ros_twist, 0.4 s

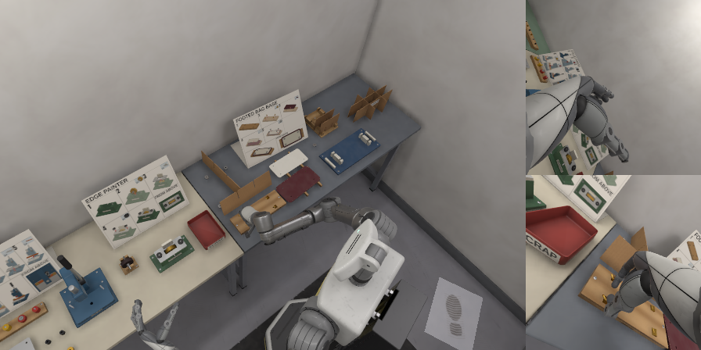R 598 -118 61, 1 -8 -100, 97 -25 3, 5, tips 17 35 123, 19 66 124, 7 47 80, -11 43 72. L 508 452 488, 57 -81 17, -82 -57 2, 104, tips 9 10 133, 25 -112 135, 7 -113 135, -11 -113 131. Base. Camera 96 518 1735, 31 -45 -84, -79 -62 4

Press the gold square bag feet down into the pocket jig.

right_twist: {linear: {x: 0.003, y: 0.004, z: 0.007}, angular: {x: -0.77, y: 0.19, z: 0.00}}
right_gripper: {position: 0.006}
right_thumb: {thumb_x: 0.000, thumb_y: 0.000, thumb_z: 0.000}
right_index: {index_x: 0.000, index_y: 0.000, index_z: 0.000}
right_middle: {middle_x: 0.000, middle_y: 0.000, middle_z: 0.000}
right_ring: {ring_x: 0.000, ring_y: 0.000, ring_z: 0.000}
left_twist: {linear: {x: 0.000, y: 0.001, z: -0.001}, angular: {x: 0.00, y: 0.00, z: 0.00}}
left_gripper: {position: 0.104}
left_thumb: {thumb_x: 0.000, thumb_y: 0.000, thumb_z: 0.000}
left_index: {index_x: 0.000, index_y: 0.000, index_z: 0.000}
left_middle: {middle_x: 0.000, middle_y: 0.000, middle_z: 0.000}
left_ring: {ring_x: 0.000, ring_y: 0.000, ring_z: 0.000}
cmd_vel: {linear: {x: 0.000, y: 0.000}, angular: {z: 0.000}}
